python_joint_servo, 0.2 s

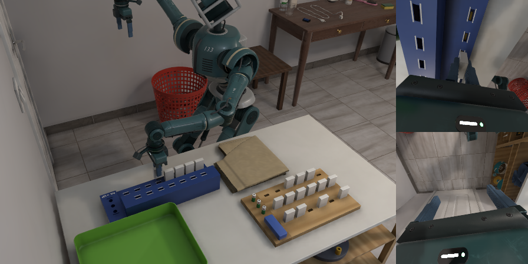R joints -16 135 41 95 -44 101 -148, 381 -293 417, 0 0 -100, 0 100 0, 110. L joints 76 39 -67 52 -107 94 3, 595 372 93, 0 -1 -100, -13 -99 1, 15. Torso joints 344. Base. Camera 1084 1366 1141, -45 -65 -61, -82 57 0
right.servo_j([-0.271, 2.363, 0.715, 1.655, -0.773, 1.754, -2.578])
right.gripper.move(0.110)
left.servo_j([1.329, 0.679, -1.176, 0.911, -1.859, 1.642, 0.053])
left.gripper.move(0.015)
torso.move(0.344)
base.move(0.000, 0.000, 0.000)

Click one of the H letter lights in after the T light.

left.servo_j([1.313, 0.673, -1.184, 0.904, -1.869, 1.621, 0.045])
left.gripper.move(0.000)
